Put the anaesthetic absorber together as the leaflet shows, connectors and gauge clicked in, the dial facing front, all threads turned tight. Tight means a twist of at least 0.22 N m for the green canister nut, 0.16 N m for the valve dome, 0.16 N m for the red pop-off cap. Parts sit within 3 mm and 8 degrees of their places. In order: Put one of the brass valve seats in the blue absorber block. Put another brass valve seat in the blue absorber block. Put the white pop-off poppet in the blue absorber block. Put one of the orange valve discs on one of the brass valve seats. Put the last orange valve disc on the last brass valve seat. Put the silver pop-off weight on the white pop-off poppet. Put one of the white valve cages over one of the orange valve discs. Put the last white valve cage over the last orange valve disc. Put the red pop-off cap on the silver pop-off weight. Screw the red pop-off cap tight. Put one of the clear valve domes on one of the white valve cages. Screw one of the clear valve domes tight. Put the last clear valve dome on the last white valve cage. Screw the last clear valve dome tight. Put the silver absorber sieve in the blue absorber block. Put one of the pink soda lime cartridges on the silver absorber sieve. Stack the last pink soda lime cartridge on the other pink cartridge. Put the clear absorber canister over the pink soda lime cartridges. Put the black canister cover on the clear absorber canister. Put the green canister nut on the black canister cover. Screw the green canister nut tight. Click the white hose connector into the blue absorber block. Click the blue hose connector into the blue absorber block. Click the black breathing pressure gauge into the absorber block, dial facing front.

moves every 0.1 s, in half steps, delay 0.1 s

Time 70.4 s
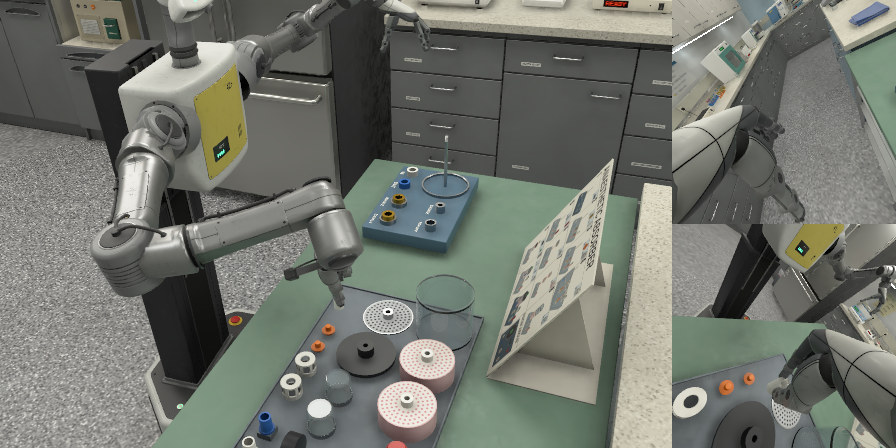C535 R491711495514599503479500598006t516535634i517566635m507548568r489547560e407666468 L541674719499600500400499496104t509510633i525388635m507387635r489387631e461673767

R560500594t501510497
R560498594t500510497
R560498594t500510497e576520524
R560498594t500510497e580514529
R559500592t500510497
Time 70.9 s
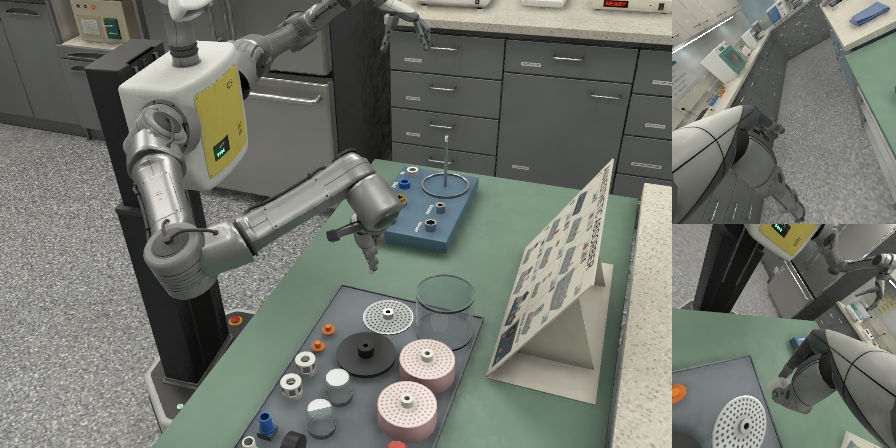C535 R508710521514599503479500598006t516535634i517566635m507548568r489547560e428672474 L541674719499600500400499496104t509510633i525388635m507387635r489387631e461673767

R559500592t500510497
R559500592t500510497
R559500592t500510497
R560500594t500510497
R560502594t500510497
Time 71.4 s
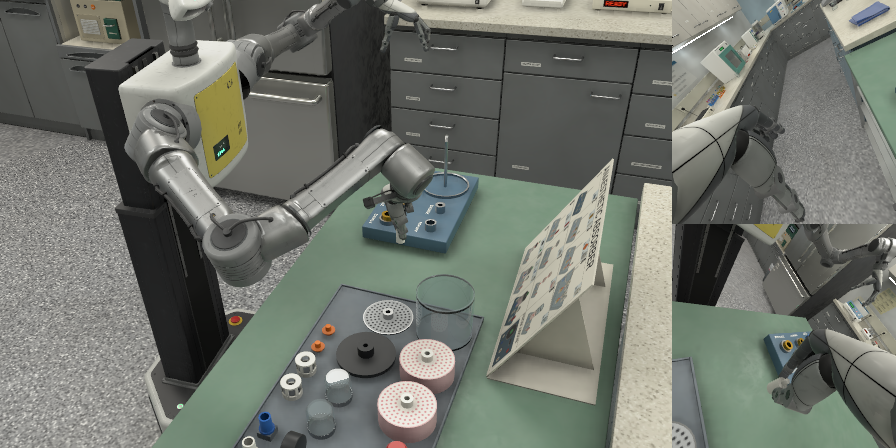C535 R525711547514599503479500598006t516535634i517566635m507548568r489547560e450676486 L541674719499600500400499496104t509510633i525388635m507387635r489387631e460673767

R556504589t500510497e573502560
R553506584t500510497
R547508574t500510497
R539512561t500510497
R528518545t500510497
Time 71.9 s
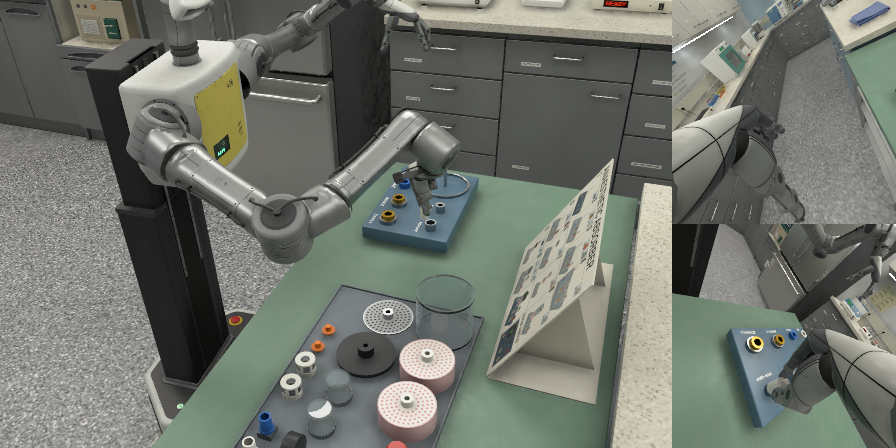C535 R540713568514599503479500598006t516535634i517566635m507548568r489547560e466677502 L541674719499600500400499496104t509510633i525388635m507387635r489387631e460673767

R515526526t500510497
R507522510t500510497
R501510502t500510497
Rt500510497
Rt500510497
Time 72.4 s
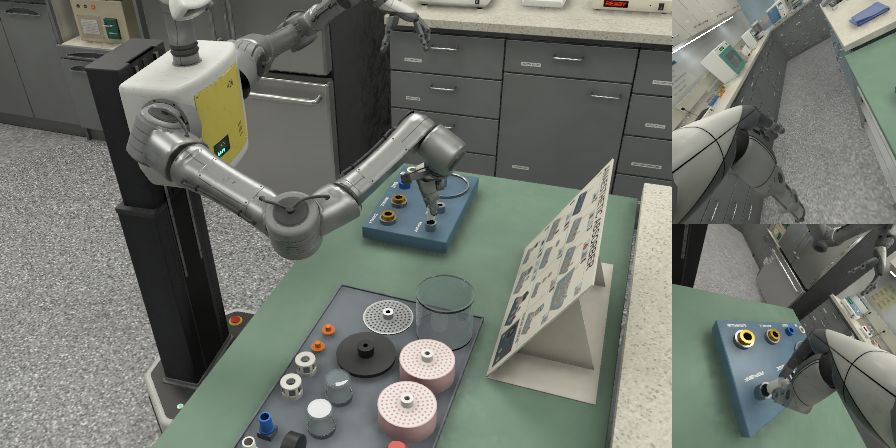C535 R542717572515599503479500598006t516535634i517566635m507548568r489547560e468679505 L541674719499600500400499496104t509510633i525388635m507387635r489387631e460673767

Rt500510497
Rt500510497
Rt500510497
R496498495t500510497
Rt500510497
Rt500510497
Rt500510497
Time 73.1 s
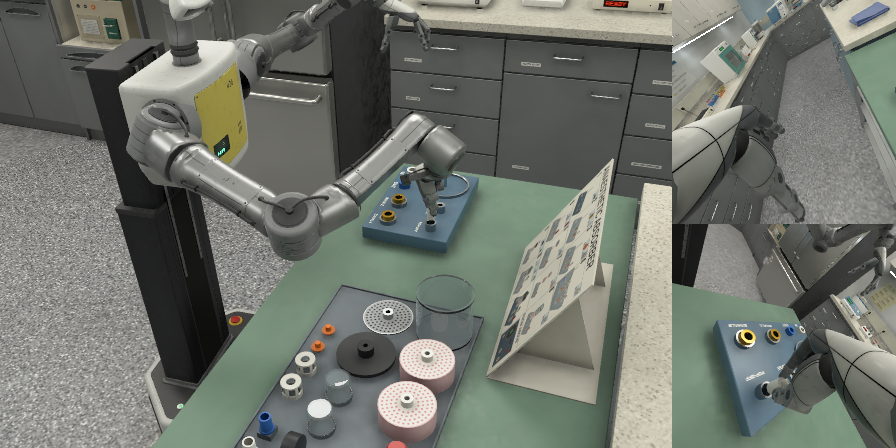C535 R542717572515599503479500598006t516535634i517566635m507548568r489547560e468680505 L541674719499600500400499496104t509510633i525388635m507387635r489387631e460673767

Rt500510497
Rt500510497
R497502497t500510497
R495506498t500510497
R495508498t500510497
R497508497t500510497
R497510499t500510497
R497510499t500510497
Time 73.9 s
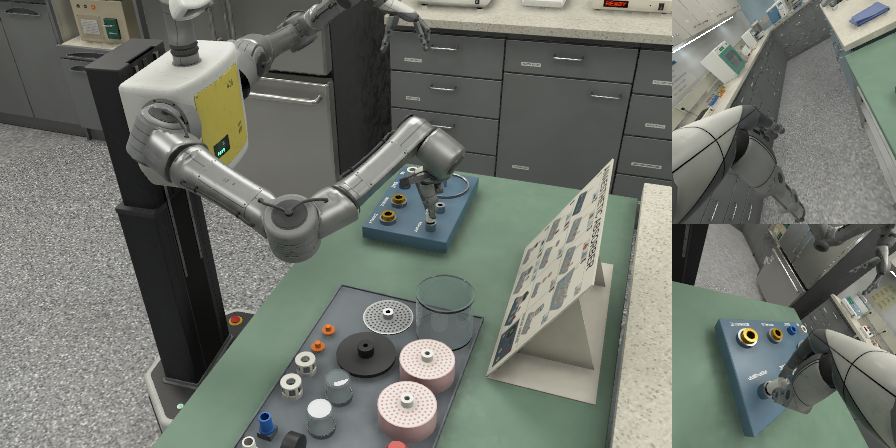C535 R542719571515599503479500598006t516535634i517566635m507548568r489547560e468681505 L541674719499600500400499496104t509510633i525388635m507387635r489387631e460673767

R497510499t500510497
R497510499t500510497
R497510499t500510497
R497508497t500510497
R497508497t500510497
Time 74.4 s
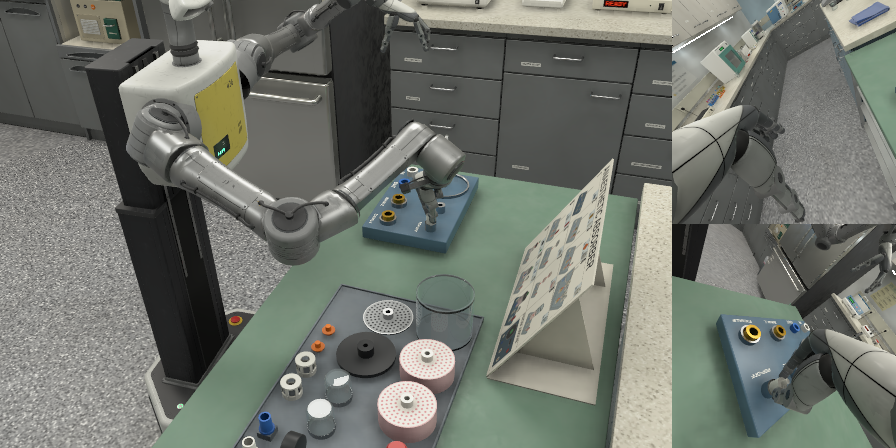C535 R542723571515599503479500598006t516535634i517566635m507548568r489547560e467683505 L541674719499600500400499496104t509510633i525388635m507387635r489387631e460673767

R497508499t500510497
Rt500510497
R497500499t500510497
Rt500510497
Rt500510497
Rt500507498i501493498
Rt500503499i500497499
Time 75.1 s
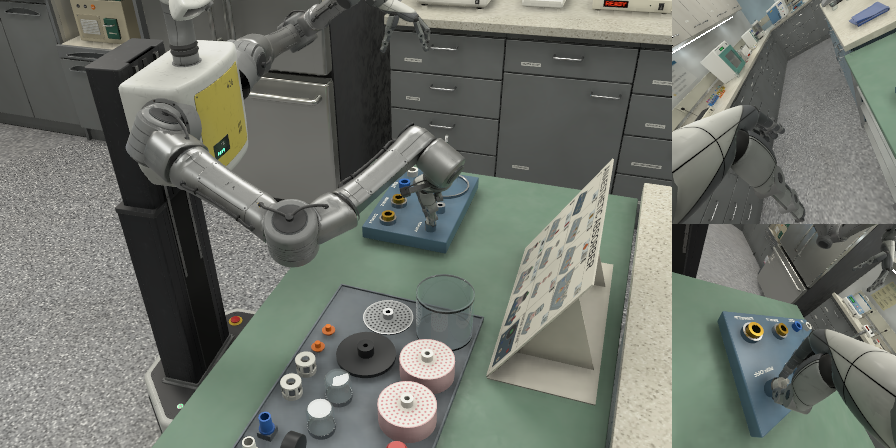C535 R542724571515599503479500598006t516535634i517566635m507548568r489547560e467684505 L541674719499600500400499496104t509510633i525388635m507387635r489387631e460673767

Rt500499500i500501500
hold
Rt500499500i500501500
Rt500499500i500501500
Rt500498500i500501500
Ri500501500
Rm500500502r500499502
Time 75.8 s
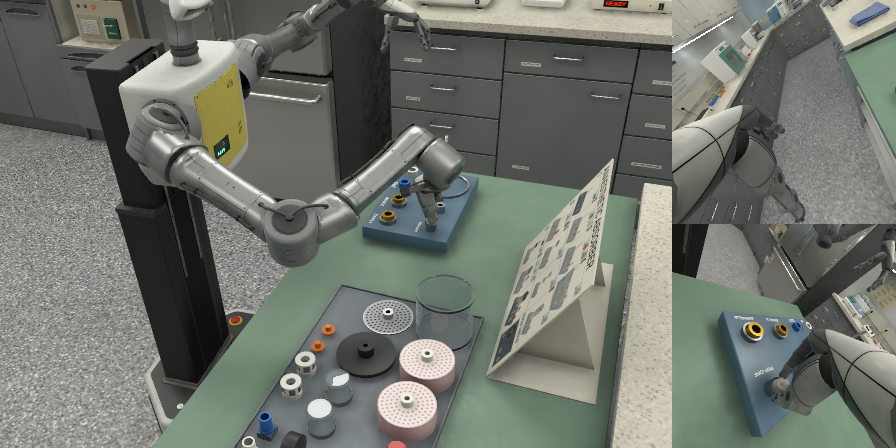C535 R542724571515599503479500598010t516532634i517568635m507548568r489547560e467684505 L541674719499600500400499496104t509510633i525388635m507387635r489387631e460673767

R497498499500498500500i500501500r500498505
Rt500499500m500499507r500497507
Rm500499505r500498507
R497496499500502500500i500501500m500499508r500499506
R497480499i499500500m500500506
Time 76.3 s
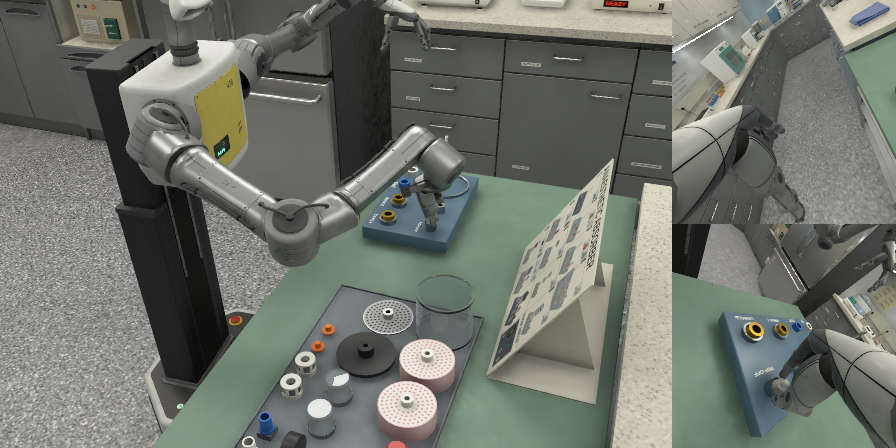C535 R542724571514599503479500598011t515531634i517570635m507547575r489543569e467683505 L541674719499600500400499496104t509510633i525388635m507387635r489387631e460673767

R497460497m500500505
R494438496r500500501e507464495
R489424489e504456490
R470434465e483470470
R450458439m500500501e458480448
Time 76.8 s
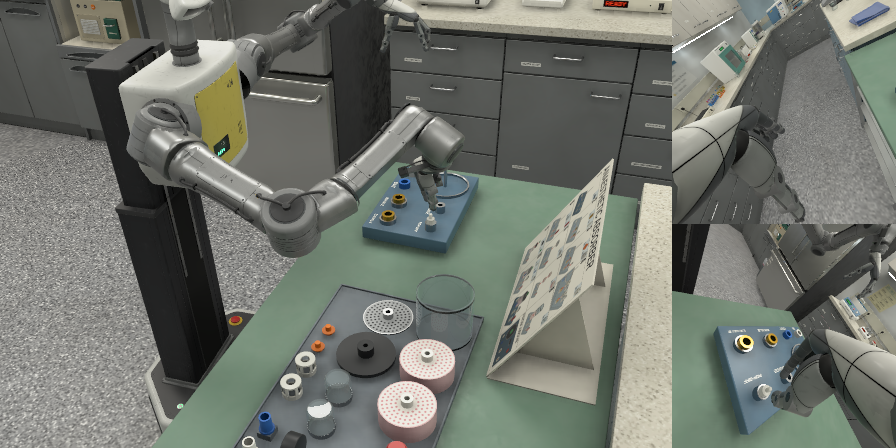C535 R539709568515599503479501598011t515531634i516570635m507547579r489543571e466675501 L541674719499600499400499496104t509510633i525388635m507387635r489387631e460673767

R438478422503500501500
R434494417
R434500417
R434500417503498501500
R434500417
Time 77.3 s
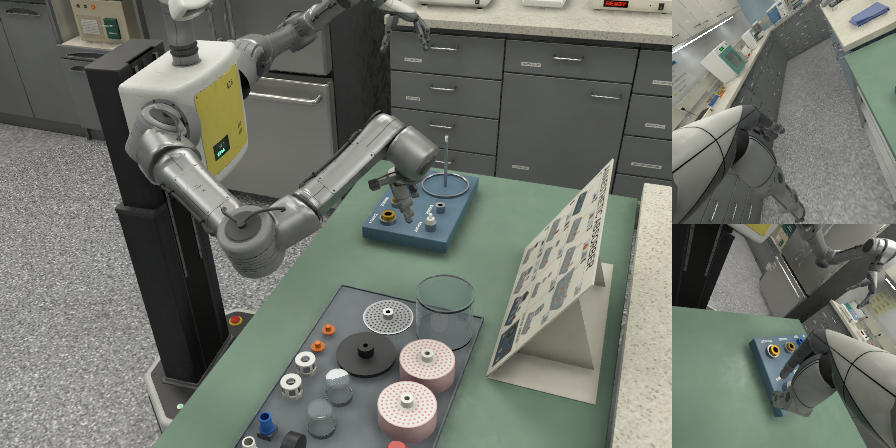C535 R522706547515599504479499598011t515531634i516570635m507547580r489543571e447674484 L541674719499600499400499496104t509510633i525388635m507387635r489387631e460673767

R432502416502500504500
R432502416502500504500
R433500415e423484463
R433500415503500501500e423482468
R434502417e423482472
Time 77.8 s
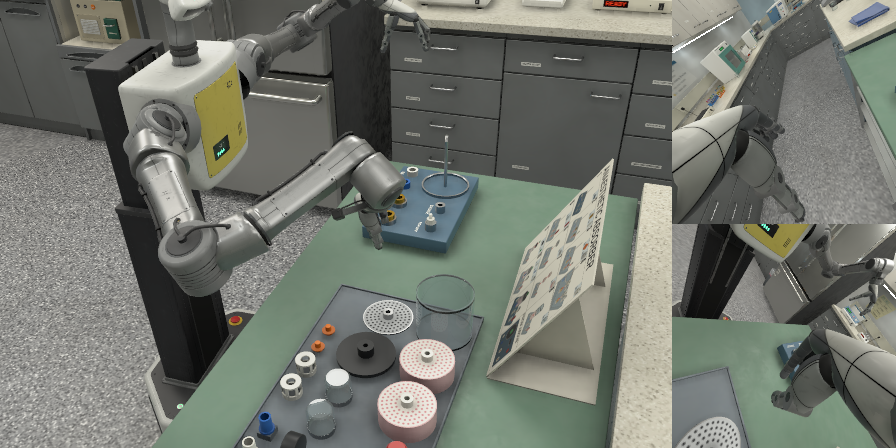C535 R504706524515599506479497598011t515531634i516570635m507547580r489543571e424671473 L541674719499600499400499496104t509510633i525388635m507387635r489387631e460673767

R432502418
R432502418502500504500
R434502417
R438510420501498502500
R449534437
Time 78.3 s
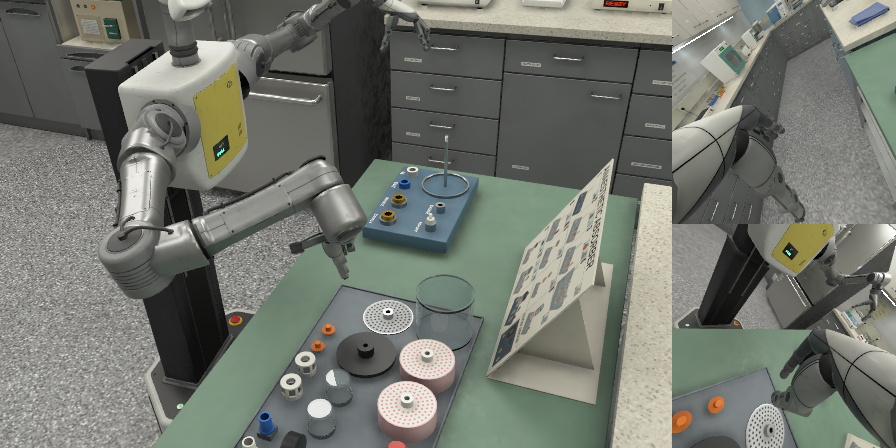C535 R487707502514599508479495598011t515531634i516570635m507547580r489543571e403666468 L541674719500600500400499496104t509510633i525388635m507387635r489387631e461673767

R465556458
R482564479e485516500
R495560493
R499548498
R496534502
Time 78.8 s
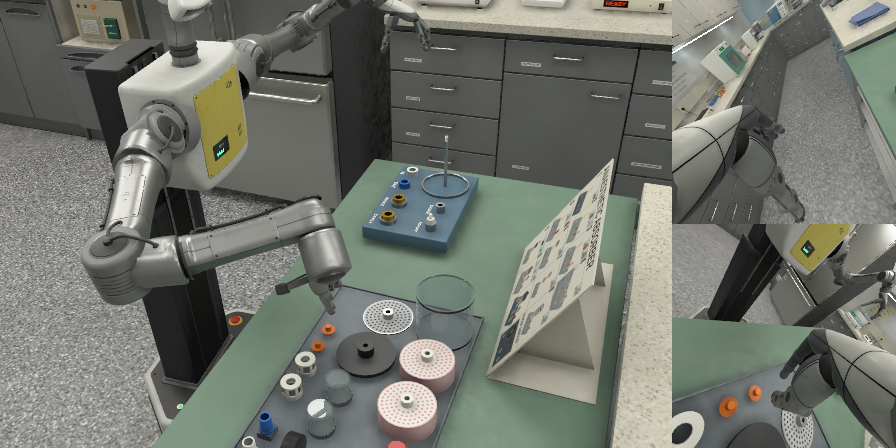C535 R482722497514599508478495598011t515531634i516570635m507547580r489543571e399670468 L541674719499600500400499496104t509510633i525388635m507387635r489387631e461673767

R496518502
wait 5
R498498501
hold
hold
R496516500t500502500i500497500
